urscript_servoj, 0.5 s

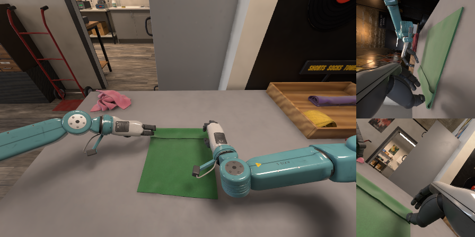R joints 83 38 -107 127 -16 -89 109, 538 -109 870, 63 9 -77, 78 -5 63, 22, tips 15 28 124, 21 65 126, 4 65 126. L joints 77 56 -80 105 118 -26 -90, 546 120 876, 56 -35 -75, 19 94 -29, 22, tips 15 -28 124, 21 -65 125, 4 -65 125. Torso joints 223. Base. Head 0 43. Camera 187 0 1282, 73 0 -68, 0 -100 0
servoj([1.4486, 0.6632, -1.8759, 2.2106, -0.2768, -1.5512, 1.9078]) # right
rq_move(196) # right
set_thumb([0.015, 0.028, 0.124]) # right
set_index([0.021, 0.065, 0.126]) # right
set_middle([0.004, 0.065, 0.126]) # right
servoj([1.3367, 0.9825, -1.4031, 1.8391, 2.0522, -0.4480, -1.5744]) # left
rq_move(197) # left
set_thumb([0.015, -0.028, 0.124]) # left
set_index([0.021, -0.065, 0.125]) # left
set_middle([0.004, -0.065, 0.125]) # left
set_torso([0.223])
set_base([0.000, 0.000, 0.0000])
set_head([0.0002, 0.7489])

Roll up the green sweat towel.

servoj([1.5226, 0.6654, -1.7695, 2.2086, 0.0322, -1.4885, 1.8208]) # right
rq_move(195) # right
set_index([0.021, 0.066, 0.126]) # right
servoj([1.7120, 0.9285, -1.7776, 1.9459, 1.3062, -0.3523, -0.3913]) # left
rq_move(195) # left
set_middle([0.004, -0.066, 0.125]) # left
set_torso([0.225])
set_base([0.000, 0.000, -0.0001])
